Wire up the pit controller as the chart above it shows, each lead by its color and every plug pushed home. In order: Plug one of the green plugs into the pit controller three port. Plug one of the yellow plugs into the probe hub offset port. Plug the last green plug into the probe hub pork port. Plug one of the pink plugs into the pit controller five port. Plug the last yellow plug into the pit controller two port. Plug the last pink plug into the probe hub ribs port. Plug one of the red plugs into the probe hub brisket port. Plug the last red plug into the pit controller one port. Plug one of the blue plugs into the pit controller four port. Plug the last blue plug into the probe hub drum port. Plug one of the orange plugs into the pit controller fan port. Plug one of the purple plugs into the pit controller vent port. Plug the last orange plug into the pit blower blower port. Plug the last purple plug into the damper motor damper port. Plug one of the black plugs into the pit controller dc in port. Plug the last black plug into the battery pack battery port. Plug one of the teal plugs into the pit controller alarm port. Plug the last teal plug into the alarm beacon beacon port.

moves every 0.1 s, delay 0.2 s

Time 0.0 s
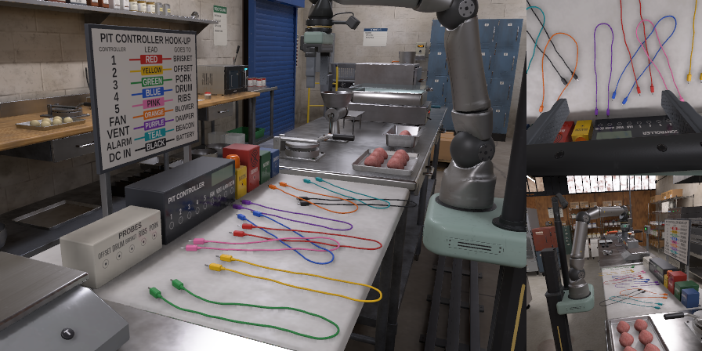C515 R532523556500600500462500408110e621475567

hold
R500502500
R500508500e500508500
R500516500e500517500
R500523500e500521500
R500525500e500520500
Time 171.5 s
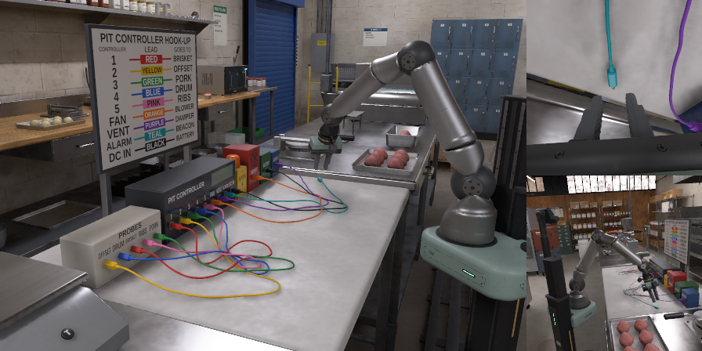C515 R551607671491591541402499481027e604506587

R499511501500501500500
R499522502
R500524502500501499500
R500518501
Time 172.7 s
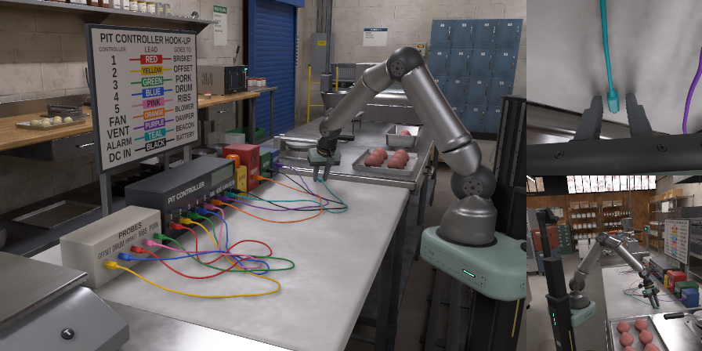C515 R551619672493591542401500483024e597511590

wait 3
R496489497500495500500
R491476492500490500500
R486467487500487500500
R480465483500484500500
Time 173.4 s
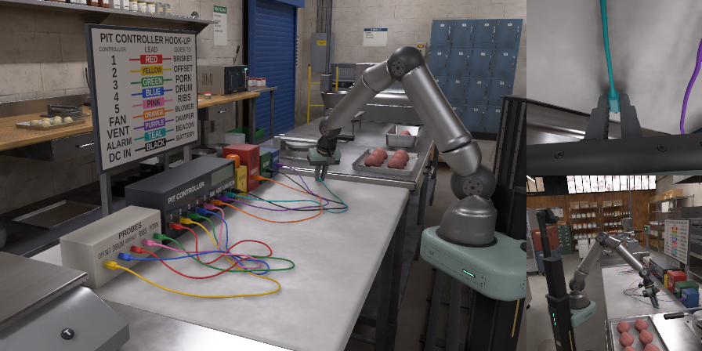C515 R550617671492591542402500480012e599510589

R476471478500482500500
R472481474500482500500
R466491470500482500500
R463497466500483501500
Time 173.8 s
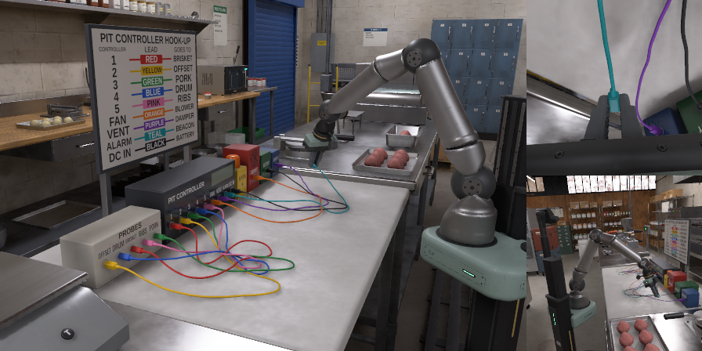C515 R542602664482590539409500458012e608504586

R462500464500483501500
R462500464500482500500
R462500464500482500500e493504502
R462500464500483501500
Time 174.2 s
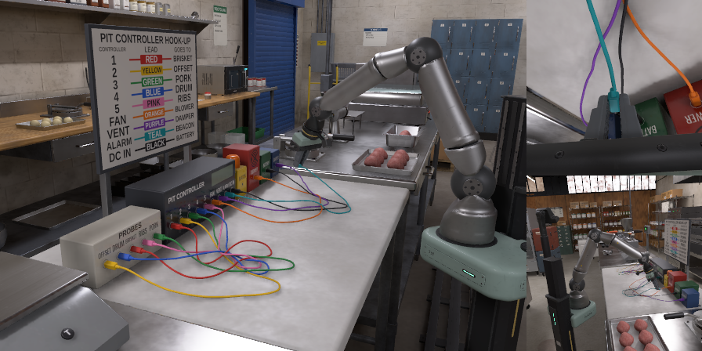C515 R526600649472590533424500435012e607504584

R463500465500483501500
R463502464500482500500
R463506464500484500500
R465512466500488501500
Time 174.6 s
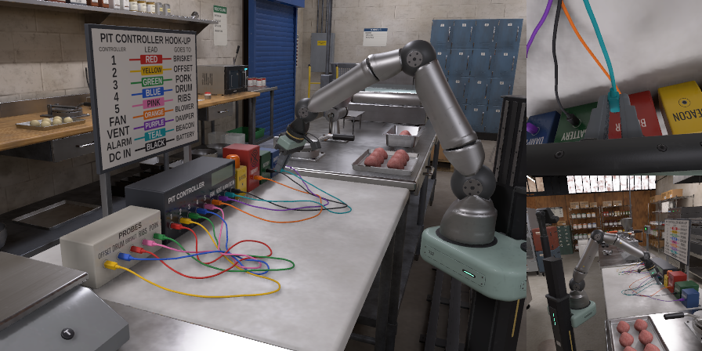C515 R509600633464590524444500417012e603506584

R471517476500494501500
R477518486500498500500
R481514495
R484508501
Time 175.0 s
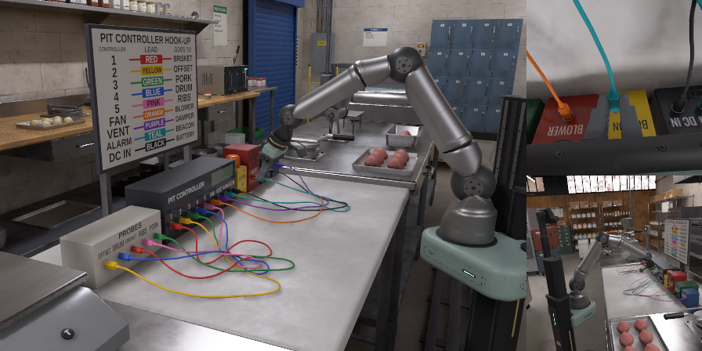C515 R494605619460590517460500408012e594511584

R491503503
R497501501
hold
hold
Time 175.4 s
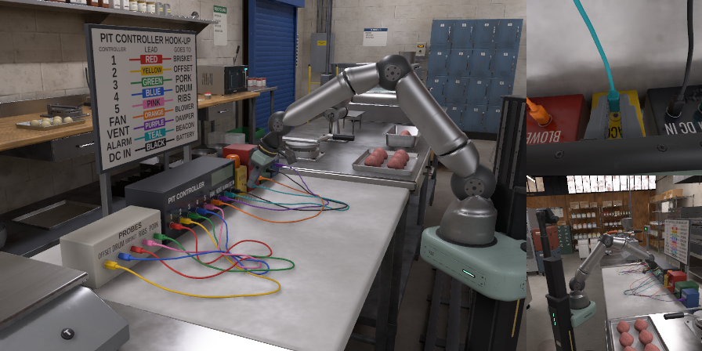C515 R487609619460590517461500408012e588516585

hold
R498499502
R496499503
R496500502
R496499502
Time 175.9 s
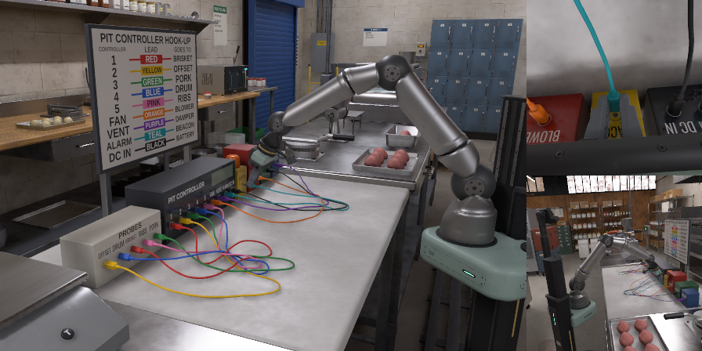C515 R486609619460590517461500408012e587516585

R495499502
R494499503
R494499503
R493499503
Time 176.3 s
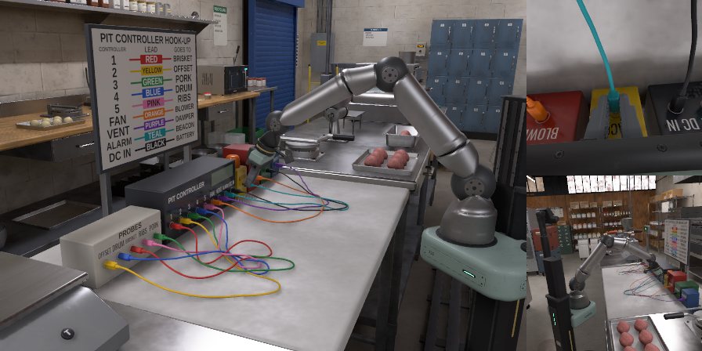C515 R485609620461590517461500408012e586517585

R492500504
R491500504
R493500503
hold
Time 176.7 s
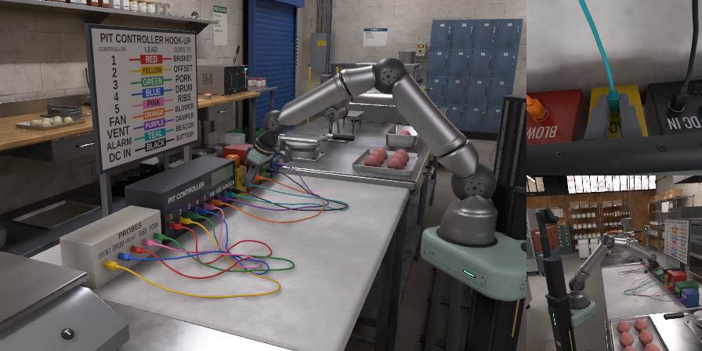C515 R484609620461591517461500408012e585518586

R496500502
R499500501
R500500500501500502500
R501499500
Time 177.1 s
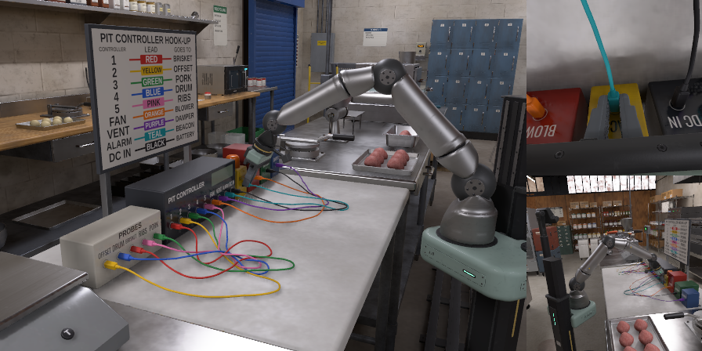C515 R483609620461591517461500408012e585519586

hold
hold
R501499500500500500515
hold
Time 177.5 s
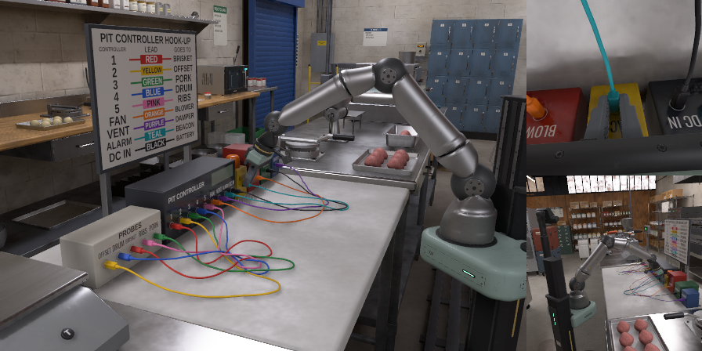C515 R484609620460590517461500408012e585518585

hold
R500500500
R501499500
R504490498
R510481496
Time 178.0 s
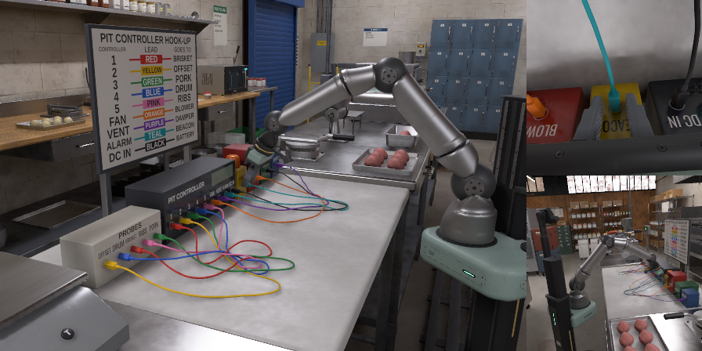C515 R484609620460590517461500408027e586518585

R518474492
R526472489
R533473486
R538476484500500499540
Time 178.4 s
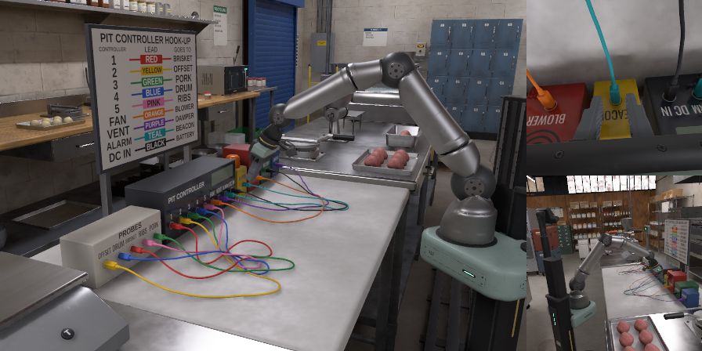C515 R488601618460590518461500408027e591513583

R539478483499500499540
R540478483499500500540
R540477483500500499540
R540477482500500499535
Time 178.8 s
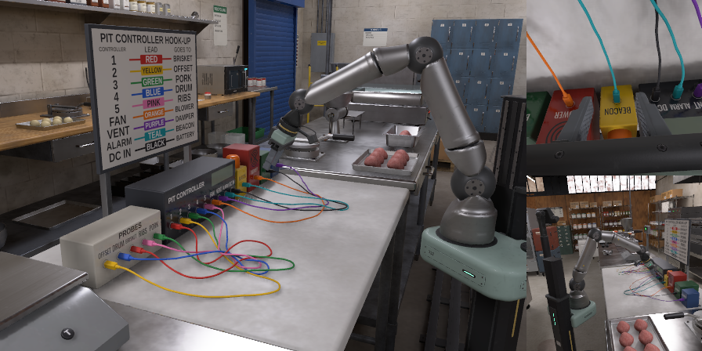C515 R504590611460590517461500408066e608503577

R539478483
R537479484
R529484487
R520489491
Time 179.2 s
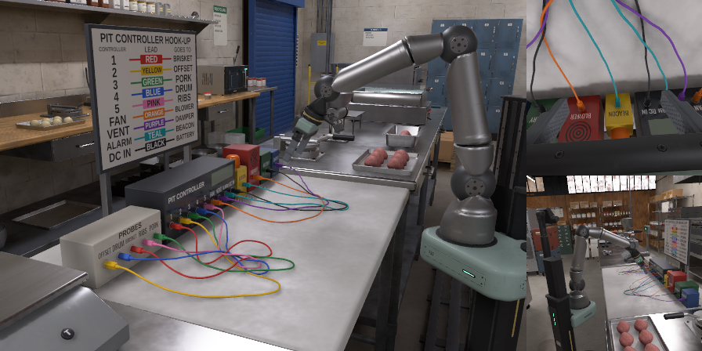C515 R522580604460590517461500408110e627496570

R510495495
R503498498
R500500500
hold
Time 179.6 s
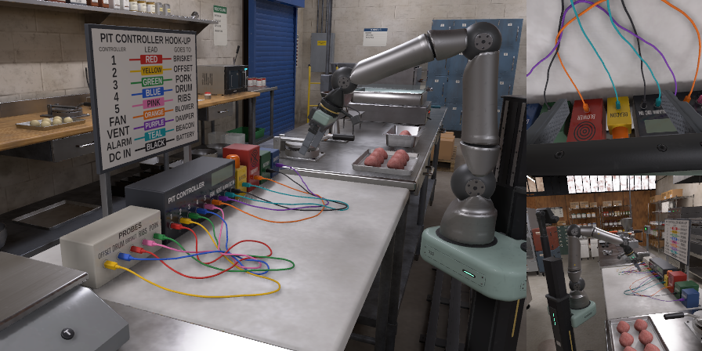C515 R532575600460590517461500408110e638495567

hold
hold
hold
hold
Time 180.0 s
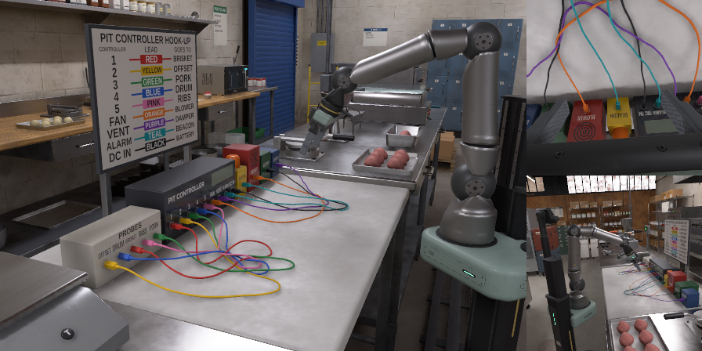C515 R532575600460590517461500408110e638495567

hold
hold
hold
hold
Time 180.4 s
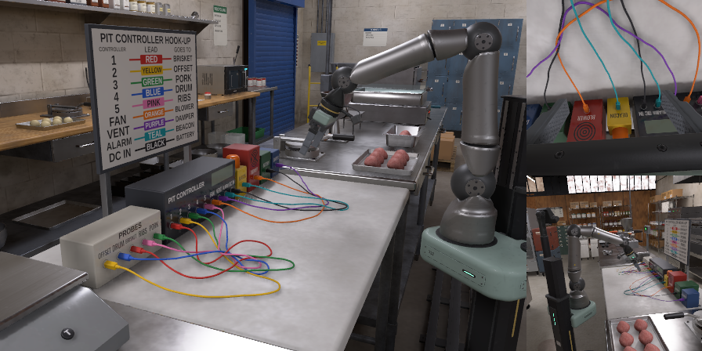C515 R532575600460590517461500408110e638495567

done
